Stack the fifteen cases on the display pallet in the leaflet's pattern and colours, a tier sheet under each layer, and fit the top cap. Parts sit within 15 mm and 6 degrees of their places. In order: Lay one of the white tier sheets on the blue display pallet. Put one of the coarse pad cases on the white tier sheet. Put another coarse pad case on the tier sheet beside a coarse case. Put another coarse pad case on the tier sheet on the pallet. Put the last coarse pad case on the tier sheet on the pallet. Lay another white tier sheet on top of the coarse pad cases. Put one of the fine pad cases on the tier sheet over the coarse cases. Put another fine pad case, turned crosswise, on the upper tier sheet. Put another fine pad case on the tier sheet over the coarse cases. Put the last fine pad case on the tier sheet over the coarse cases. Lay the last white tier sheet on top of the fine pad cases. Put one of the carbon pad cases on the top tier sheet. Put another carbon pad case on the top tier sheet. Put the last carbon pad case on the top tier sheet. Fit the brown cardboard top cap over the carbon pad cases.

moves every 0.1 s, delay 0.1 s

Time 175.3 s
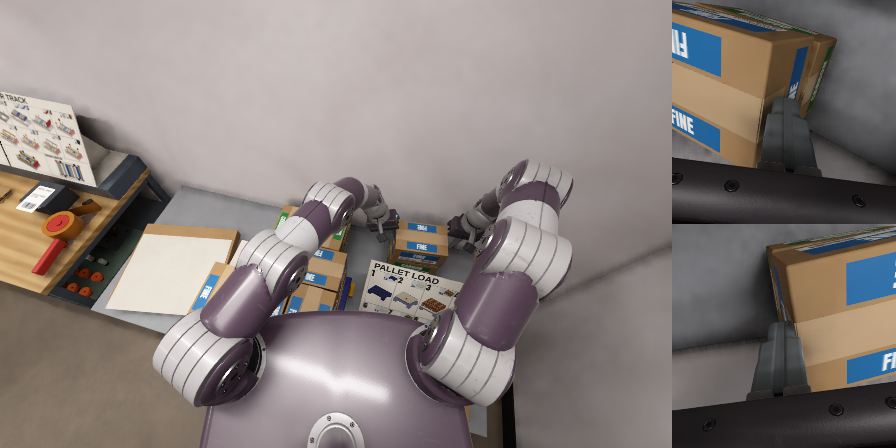C558 R595708360485599503402485516000e583592325 L549710367545589493412546514000e495610329 E500558

R494481498 L504478498
R495486499 L504484498
R495492499 L504491499
L504495499
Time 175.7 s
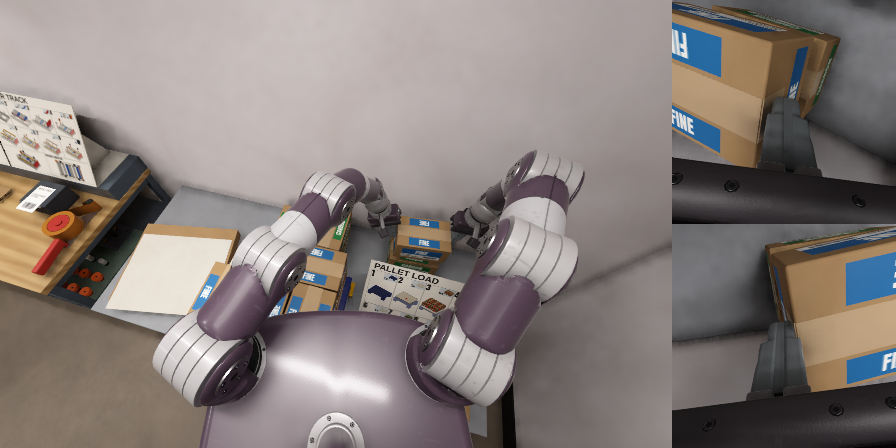C558 R595701360485599503402485516000e583587324 L549703368545589493412546514000e495605329 E500558

hold
hold
R488493497 L497492497500501499500
R480486496500501502500 L489485496
